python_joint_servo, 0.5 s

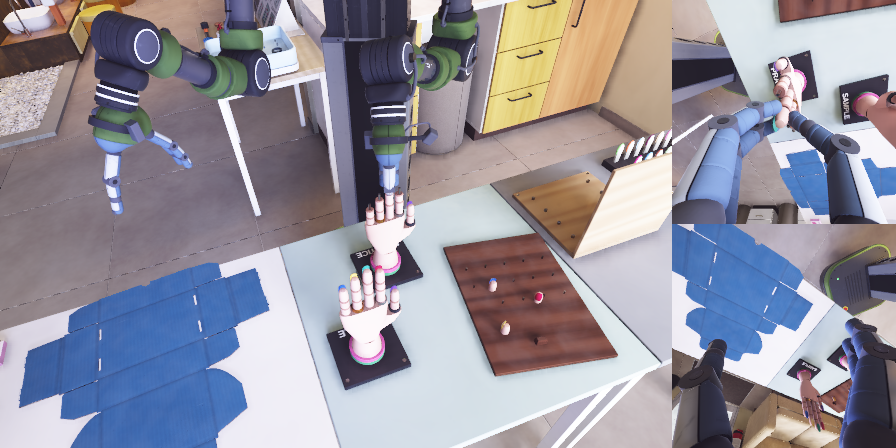R joints 3 14 115 -11 -91 -167, 565 -269 353, 0 0 -100, -94 35 0, 126, tips 0 -75 146, 12 74 147, -12 74 147. L joints -18 -9 127 -15 -88 -156, 409 137 261, -12 -2 -99, 98 17 -13, 6, tips 0 12 145, 12 -11 146, -12 -11 146. Torso joints 800. Base. Camera 1031 237 792, -67 -24 -71, -24 97 -10
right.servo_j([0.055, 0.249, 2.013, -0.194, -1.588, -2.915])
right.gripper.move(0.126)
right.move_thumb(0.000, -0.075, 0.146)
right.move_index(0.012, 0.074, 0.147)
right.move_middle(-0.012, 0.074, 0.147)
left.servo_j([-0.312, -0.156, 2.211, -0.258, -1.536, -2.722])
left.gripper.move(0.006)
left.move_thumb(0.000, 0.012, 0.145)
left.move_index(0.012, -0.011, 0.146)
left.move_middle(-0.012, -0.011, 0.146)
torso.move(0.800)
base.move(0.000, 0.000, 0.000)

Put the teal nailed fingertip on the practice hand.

right.servo_j([0.055, 0.250, 2.011, -0.194, -1.587, -2.914])
left.servo_j([-0.312, -0.134, 2.252, -0.257, -1.598, -2.738])
left.gripper.move(0.011)
left.move_thumb(0.000, 0.014, 0.145)
left.move_index(0.012, -0.014, 0.146)
left.move_middle(-0.012, -0.015, 0.146)
